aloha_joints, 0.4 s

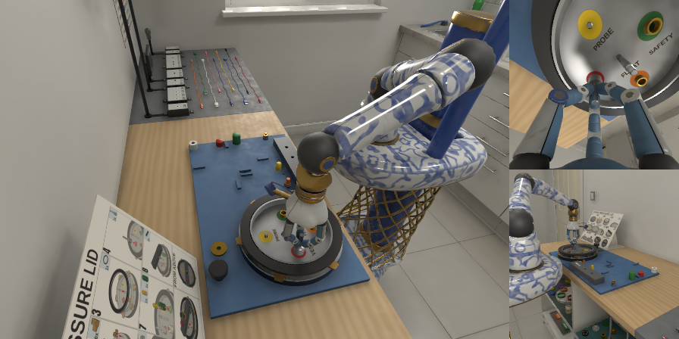R joints -77 57 -60 89 54 65 173, 457 339 85, 0 1 -100, -98 -21 0, 5, tips 0 -9 146, 10 6 146, -10 6 147. Torso joints 525. Base. Camera 675 701 639, -20 -74 -64, -97 25 3
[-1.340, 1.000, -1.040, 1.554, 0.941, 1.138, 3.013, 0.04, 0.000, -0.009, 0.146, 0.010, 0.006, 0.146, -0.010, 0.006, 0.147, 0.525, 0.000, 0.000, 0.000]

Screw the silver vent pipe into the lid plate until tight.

[-1.280, 0.934, -0.921, 1.546, 0.824, 1.084, 2.466, 0.08, 0.000, -0.012, 0.146, 0.013, 0.008, 0.146, -0.013, 0.008, 0.146, 0.525, 0.000, 0.000, 0.000]
